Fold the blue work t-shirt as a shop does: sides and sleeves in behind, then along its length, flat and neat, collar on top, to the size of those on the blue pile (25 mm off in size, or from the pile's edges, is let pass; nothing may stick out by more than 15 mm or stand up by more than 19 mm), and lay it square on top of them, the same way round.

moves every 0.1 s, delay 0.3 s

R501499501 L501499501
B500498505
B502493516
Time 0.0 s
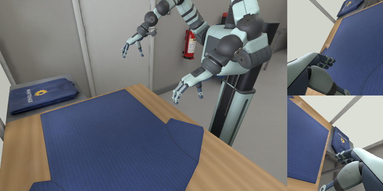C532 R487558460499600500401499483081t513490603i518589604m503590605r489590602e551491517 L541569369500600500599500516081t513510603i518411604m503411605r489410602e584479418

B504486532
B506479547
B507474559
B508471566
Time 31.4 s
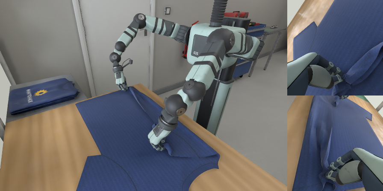C532 R473616470531593521496523403000t512530605i518542605m505543606r489538602e497524528 L518616359531593521589464528000t511466604i518460605m503459606r490462603e571526395

Rt501481500i501520500m500518500r500518500 Lt502523501i500478500m500481500r501483499
Ri501516499m500514500r501509499 Li500483499m500486499
Rt500493500i500508499m500506500r501506499 Lt500508500i500492499m500495499r501495498
Ri500503499
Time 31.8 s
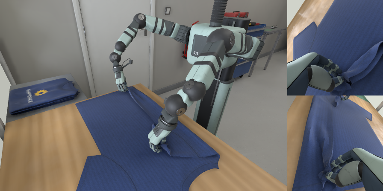C532 R473616470531593521496523403017t513525604i517554606m503556605r488556603e497524528 L518616359531593521589464528016t513474604i518447606m503443606r488442604e571526395

hold
Lr500499500
Lm500501500
hold
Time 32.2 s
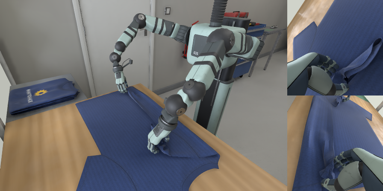C532 R473616470531593521496523403038t513514605i517565605m504565605r489564602e497524528 L518616359531593521589464528039t513486604i518435605m503435605r490436602e571526395

R500499500
R496499497 L498499499
R492499494 L495499497
R488499492 L492500495
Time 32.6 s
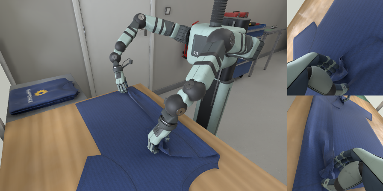C532 R473616470531593521496523403038t513514605i517565605m504565605r489565602e497524528 L518616359531593521589464528038t513486604i518435605m503436605r490435602e571526395

R486499491 L490500495
R486498492500501501500 L489498494
R488498493499502502500 L490498494
R490496494499504503500 L491497495499500501500
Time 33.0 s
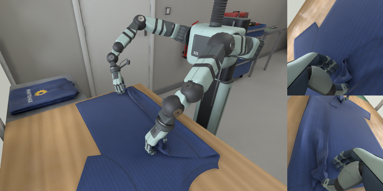C532 R469615468531593521496523403038t513514605i517565605m504565605r489565602e496526525 L515616357531593521589464528038t513486604i518435605m503436605r490435602e571529394

R491495494499506505500 L491496496498500503500
R491493495499507506500 L491494496497500504500
R492491496499508506500 L492492496497500505500
R493489496499507506500 L492489496497500506500
